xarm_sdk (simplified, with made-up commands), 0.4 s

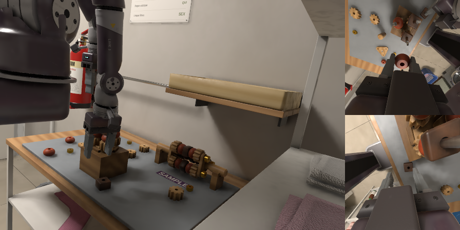R 296 -54 132, 2 14 -99, 99 -16 -1, 55. L 365 94 300, 1 1 -100, -97 -26 -1, 40. Base. Camera -109 -621 405, 78 59 -19, 62 -77 14
right.set_servo_cartesian([295.7, -54.1, 132.2, -179.7, -8.3, 80.8])
right.set_gripper_position(502)
left.set_servo_cartesian([364.9, 94.3, 300.4, -179.4, 0.6, -74.8])
left.set_gripper_position(362)
base.move(0.0, 0.0, 0.0)

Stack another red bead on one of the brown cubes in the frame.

right.set_servo_cartesian([314.0, -69.0, 86.0, -180.1, -8.5, 79.6])
left.set_servo_cartesian([371.7, 44.7, 317.6, -179.8, 0.1, -74.8])
left.set_gripper_position(339)
base.move(-0.1, 0.0, 0.0)
